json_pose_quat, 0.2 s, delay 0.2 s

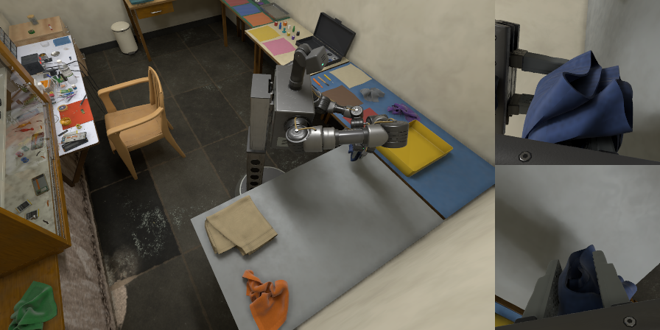R 485 -90 900, 0 0 -100, -99 11 0, 34. L 489 -63 906, -12 -98 -14, 2 14 -99, 11. Base. Camera -115 -977 2038, -3 56 -83, 100 7 1
{"right": {"position": [0.485, -0.090, 0.900], "rotation": [0.000, -0.667, 0.746, -0.001], "gripper": 0.034}, "left": {"position": [0.489, -0.063, 0.906], "rotation": [0.039, -0.048, -0.754, 0.654], "gripper": 0.011}, "base": [0.000, 0.000, 0.000]}

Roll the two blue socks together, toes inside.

{"right": {"position": [0.483, -0.090, 0.900], "gripper": 0.028}, "left": {"position": [0.491, -0.060, 0.908], "rotation": [0.037, -0.044, -0.754, 0.655]}}
